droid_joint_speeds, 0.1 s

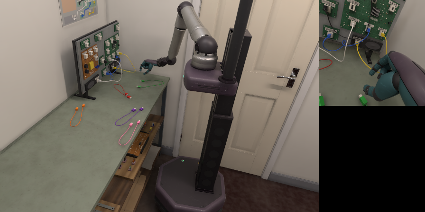R joints 64 69 7 101 -53 -54 24, 467 -343 940, 52 11 -85, 79 -44 43, 14, tips 15 27 125, 15 67 126, 7 44 74, -10 40 66, -21 39 60. Torso joints 865. Base. Camera 144 1252 1667, 9 -84 -53, -99 -15 7

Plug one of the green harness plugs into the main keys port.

[0.08, -0.01, 0.09, 0.05, 0.35, 0.24, 0.34, 0.86, 0.000, 0.000, 0.000, 0.000, 0.000, 0.000, 0.000, 0.000, 0.000, 0.000, 0.000, 0.000, 0.000, 0.000, 0.000, 0.000, 0.000, 0.000, 0.00]
